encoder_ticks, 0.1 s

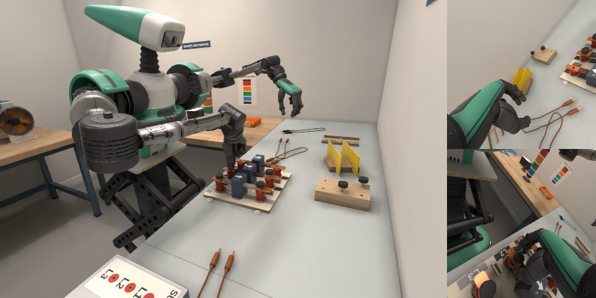R joints 94 36 -92 115 107 -59 -43, 343 33 869, 0 -1 -100, -42 91 -1, 34, tips 15 22 124, 24 71 125, 6 71 125, -10 40 66, -22 39 60. L joints 112 93 -88 122 90 -65 11, 462 333 992, 0 0 -100, -94 34 0, 32, tips 15 -24 125, 23 -70 125, 6 -70 125, -10 -40 66, -22 -39 59. Torso joints 199. Base. Camera 701 -630 1216, -47 81 -36, 88 48 -6
3120,2460,1002,3362,3270,1381,1560,34,15,22,124,24,71,125,6,71,125,-10,40,66,-22,39,60,3321,3104,1046,3433,3074,1304,2169,32,15,-24,125,23,-70,125,6,-70,125,-10,-40,66,-22,-39,59,199,0,0,2048

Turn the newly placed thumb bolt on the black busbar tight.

3128,2440,994,3360,3254,1379,1584,34,15,22,124,24,71,125,6,71,125,-10,40,66,-21,39,60,3321,3105,1046,3433,3074,1304,2168,31,15,-24,125,23,-70,126,6,-70,125,-10,-40,66,-21,-39,59,200,0,0,2048
